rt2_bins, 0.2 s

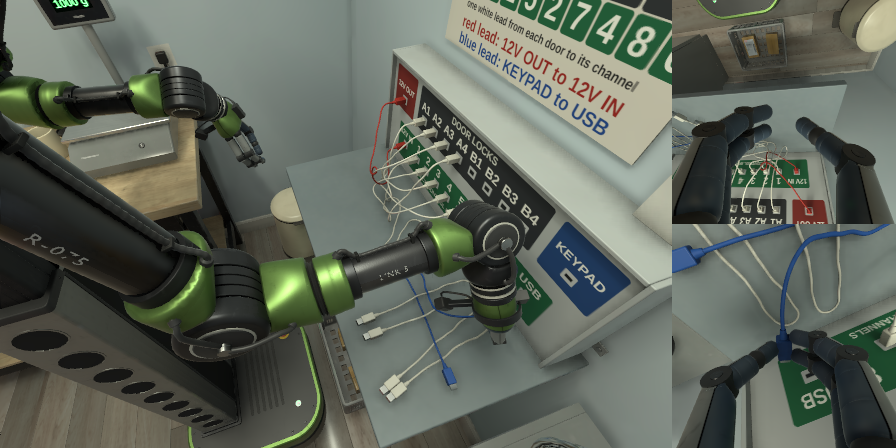R 581 -268 92, 36 12 -93, 24 94 22, 11, tips 0 -14 145, 12 14 146, -12 14 146. L 252 259 165, 37 -8 -93, 21 98 0, 24, tips 0 21 146, 12 -20 146, -12 -20 146. Base. Camera 267 -428 657, 16 62 -76, 95 -30 -5

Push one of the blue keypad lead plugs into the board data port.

0 148 133 129 116 143 158 255 128 128 128 128 128 128 128 128 128 128 128 128 128 128 128 206 128 128 128 128 128 128 128 128 128 128 128 128
